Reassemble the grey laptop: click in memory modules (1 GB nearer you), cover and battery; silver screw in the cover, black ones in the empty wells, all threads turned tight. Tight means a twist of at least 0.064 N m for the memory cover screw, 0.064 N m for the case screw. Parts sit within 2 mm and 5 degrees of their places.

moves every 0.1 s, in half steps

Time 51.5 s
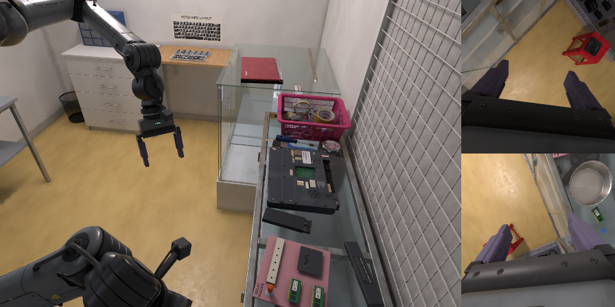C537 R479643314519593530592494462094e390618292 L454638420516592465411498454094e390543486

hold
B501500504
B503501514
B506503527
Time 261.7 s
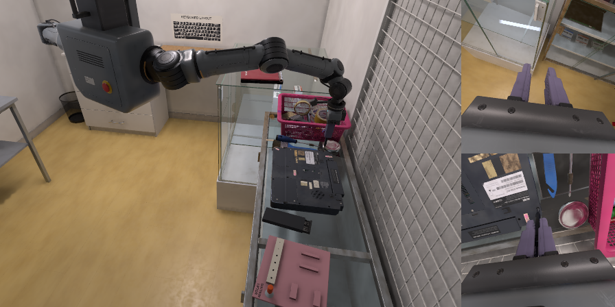C537 R609674512500600500513500599009e537581492 L407652649574567503504500400026e288601614

R500500500500418500500
R500500500500418500500
R500500500500420500500
R500500500500420500500
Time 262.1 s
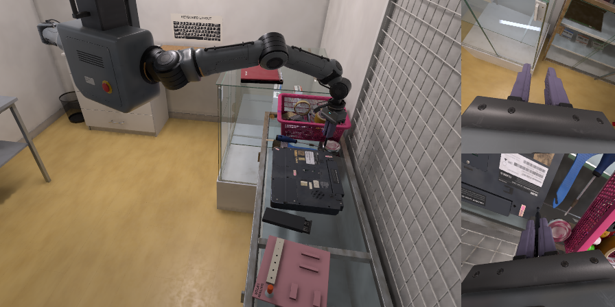C537 R609674512500600500452500588009e537578493 L407652649574567503505500400026e288601614

R498500500500424500500
R498504500500454498500
R498508500500492500500
R500506498500534500500
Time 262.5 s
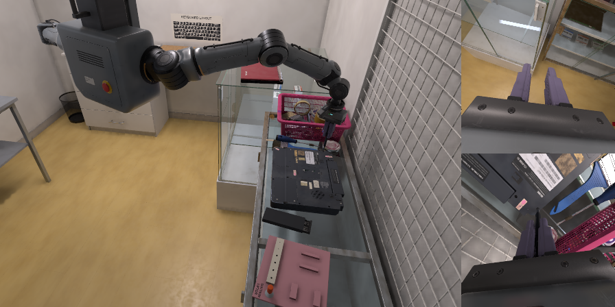C537 R609674512500600500425500566009e536576493 L407652649574567503505500400026e288601614

R500504498500566500500e501506498
R500504498500580500500
R500504498500584500500
R498504499500584500500
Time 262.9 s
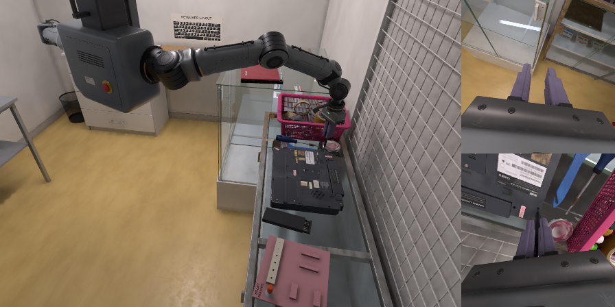C537 R609674512500600500463500593009e537578492 L407652649574567503505500400026e288601614

R498506499500584500500
R500506498500584500500
R500506498500580500500
R498506499500552500500
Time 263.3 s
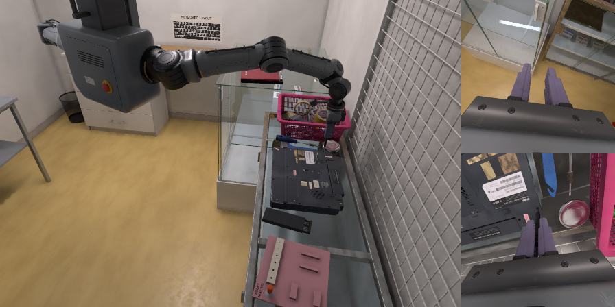C537 R609674512500600500530500595009e537582492 L407652649574567503505500400026e288601614

hold
hold
R498502499
R500498500
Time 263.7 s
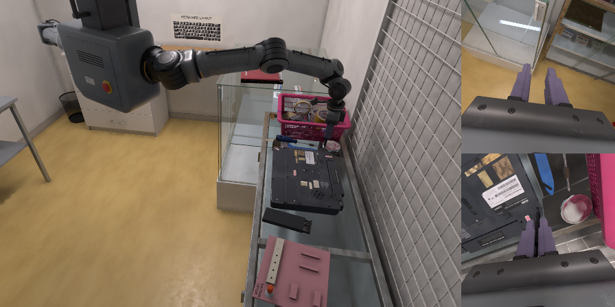C537 R609674512501600500537500593009e537582491 L407652649574567503504500400026e288601614

R502496500
R502494500500494500500
R500494500500454500500
R497494497500418500500
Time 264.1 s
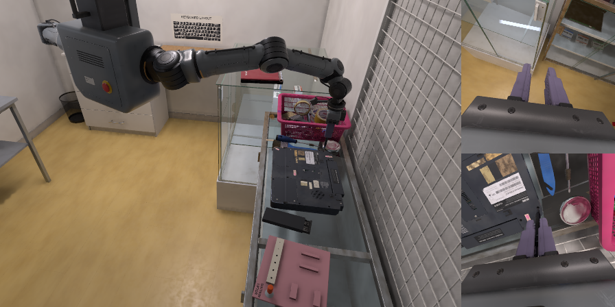C537 R609673512500600500523500597009e537581492 L407652649574567503504500400026e288601614

R485476473500430500500
R472462445500458500500
R463472423500468500500
R455490416499468502500
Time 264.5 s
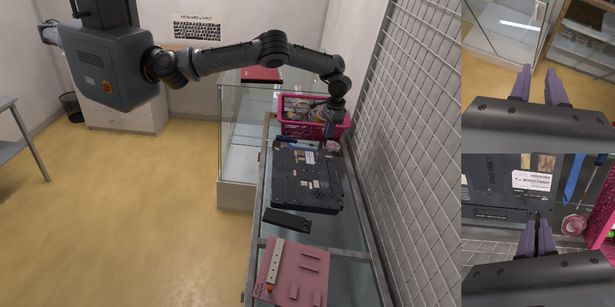C537 R604667501501600500482500598009e535573477 L407652649574567503504500400026e288601614

R457500424499470502500
R463500435500472500500
R466500436500472500500e474498428
R464500437498472500500e470478444
